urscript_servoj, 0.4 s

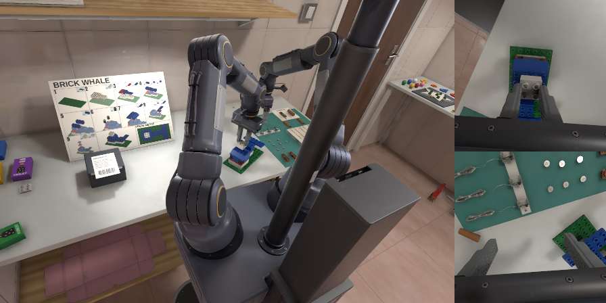R joints 11 40 -1 82 -23 57 -77, 535 -326 921, 0 0 -100, -98 21 0, 97. L joints -41 58 10 84 -26 57 1, 392 -151 924, 0 0 -100, 90 44 0, 25. Torso joints 537. Base. Camera -280 375 1551, 64 -44 -63, -47 -87 13
servoj([0.1926, 0.6961, -0.0093, 1.4235, -0.4068, 0.9910, -1.3376]) # right
rq_move(30) # right
servoj([-0.7096, 1.0165, 0.1668, 1.4595, -0.4619, 0.9885, 0.0219]) # left
rq_move(198) # left
set_torso([0.537])
set_base([0.000, 0.000, 0.0000])

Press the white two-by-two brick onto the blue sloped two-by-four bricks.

servoj([0.1950, 0.7074, -0.0147, 1.3981, -0.4040, 0.9964, -1.3286]) # right
servoj([-0.7096, 1.0385, 0.1635, 1.4567, -0.4683, 0.9716, 0.0201]) # left
rq_move(228) # left
set_base([0.000, 0.000, 0.0001])
